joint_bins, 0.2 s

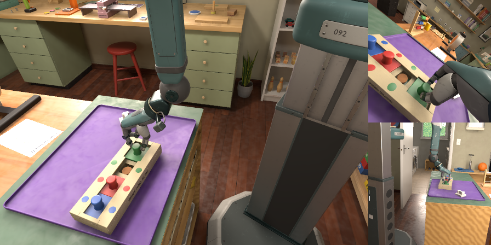R joints 63 77 106 -43 9, 300 -419 65, 11 0 -99, 35 -94 4, 10, tips 15 27 124, 16 62 126, 6 43 68. Torso joints 877. Base. Camera 597 4 568, -60 -48 -64, -61 80 -2

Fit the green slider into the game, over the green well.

124 129 127 127 133 0 128 128 128 128 128 128 128 128 128 128 128 128 128
